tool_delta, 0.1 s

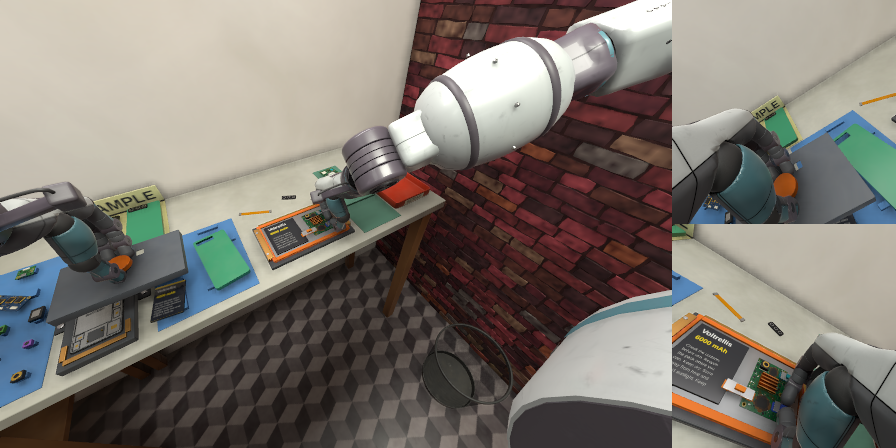R -10 410 424, 0 100 0, -42 0 91, 0, tips 24 43 133, 28 68 135, 8 54 93. L -360 310 225, 1 100 3, 53 2 -85, 27, tips 21 -35 153, 34 -83 155, 9 -83 154. Base. Camera 428, 0 70 71, 100 0 0

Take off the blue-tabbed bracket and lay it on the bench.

R500500499t500504499i500498499m500500496 L500500500500500500485t501490498i499506499m500505498
